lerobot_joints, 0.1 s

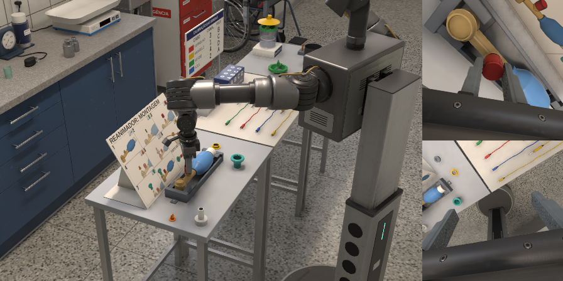R joints 136 -10 -143 51 -84 72 131, 586 -102 530, 0 0 -100, 0 -100 0, 110. L joints 95 54 -125 105 -59 -5 -165, 454 410 87, 0 0 -100, 83 -56 0, 28. Torso joints 866. Camera -876 1585 1265, 61 -60 -51, -70 -72 0
{"right_j1.pos": 136.5, "right_j2.pos": -10.4, "right_j3.pos": -142.7, "right_j4.pos": 50.8, "right_j5.pos": -83.8, "right_j6.pos": 71.6, "right_j7.pos": 131.1, "right_grip.pos": 100, "left_j1.pos": 94.7, "left_j2.pos": 54.0, "left_j3.pos": -124.7, "left_j4.pos": 105.4, "left_j5.pos": -59.4, "left_j6.pos": -5.3, "left_j7.pos": -164.9, "left_grip.pos": 26, "t1.pos": 865.9}

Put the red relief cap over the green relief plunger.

{"right_j1.pos": 136.4, "right_j2.pos": -10.4, "right_j3.pos": -142.8, "right_j4.pos": 50.7, "right_j5.pos": -83.7, "right_j6.pos": 71.7, "right_j7.pos": 131.1, "right_grip.pos": 100, "left_j1.pos": 94.6, "left_j2.pos": 54.0, "left_j3.pos": -124.7, "left_j4.pos": 105.3, "left_j5.pos": -59.4, "left_j6.pos": -5.2, "left_j7.pos": -165.0, "left_grip.pos": 36, "t1.pos": 865.9}
